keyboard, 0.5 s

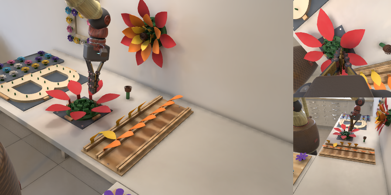R -183 565 1003, -9 98 -20, 87 17 46, 0. Base. Camera 647, 3 51 86, 100 -6 0

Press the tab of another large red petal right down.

> d2 f14 w1
